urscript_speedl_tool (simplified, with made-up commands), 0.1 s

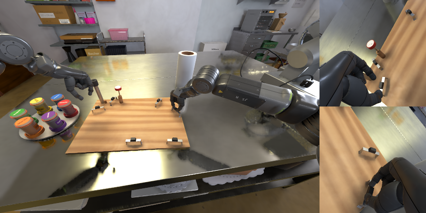R 82 367 416, 0 100 -1, -53 1 85, 5, tips 15 33 123, 17 62 124, 7 44 64, -10 41 57, -22 41 52. L -310 267 388, -1 100 -1, -49 -1 -87, 13, tips 16 -26 123, 16 -65 124, 6 -43 73, -10 -40 65, -21 -39 58. Base. Head 0 30. Camera 415, 0 65 76, 100 0 0

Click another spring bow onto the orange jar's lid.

right: speedl(in_tool([0.000, 0.000, -0.074, 0.00, 0.00, 0.00]), a=5)
right: rq_move(255)
right: set_thumb([0.000, 0.000, 0.000])
right: set_index([0.005, -0.011, 0.003])
right: set_middle([0.000, 0.000, 0.000])
right: set_ring([0.000, 0.000, 0.000])
right: set_little([0.000, 0.000, 0.000])
left: speedl(in_tool([0.079, -0.012, 0.008, 0.00, 0.01, 0.22]), a=5)
left: rq_move(208)
left: set_thumb([0.001, -0.012, -0.002])
left: set_index([0.000, 0.000, 0.000])
left: set_middle([0.000, 0.000, 0.000])
left: set_ring([0.000, 0.000, 0.000])
left: set_little([0.000, 0.000, 0.000])
set_base([0.000, 0.000, 0.00])
set_head([0.00, 0.00])
